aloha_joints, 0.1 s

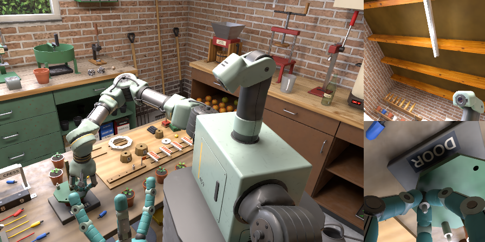R joints 101 58 -119 113 -127 86 -115, 455 -349 96, 9 -12 -99, 84 -52 14, 6, tips 0 -11 145, 9 5 145, -10 6 145. L joints 15 22 -10 135 -30 34 -89, 339 116 475, 5 -56 82, -6 82 57, 142, tips 0 82 147, 71 -41 147, -71 -41 147. Torso joints 401. Base. Camera 340 469 813, -27 -84 -48, -96 28 5
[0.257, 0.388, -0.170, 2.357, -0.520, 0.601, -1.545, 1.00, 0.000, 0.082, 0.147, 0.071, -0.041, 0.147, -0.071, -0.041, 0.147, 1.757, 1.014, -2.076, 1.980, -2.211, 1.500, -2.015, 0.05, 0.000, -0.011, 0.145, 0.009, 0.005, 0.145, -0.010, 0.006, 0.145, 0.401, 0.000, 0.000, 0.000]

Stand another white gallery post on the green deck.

[0.257, 0.387, -0.170, 2.356, -0.521, 0.602, -1.546, 1.00, 0.000, 0.082, 0.147, 0.071, -0.041, 0.147, -0.071, -0.041, 0.147, 1.757, 1.014, -2.077, 1.980, -2.211, 1.500, -2.015, 0.04, 0.000, -0.013, 0.145, 0.009, 0.005, 0.145, -0.010, 0.006, 0.145, 0.401, 0.000, 0.000, 0.000]
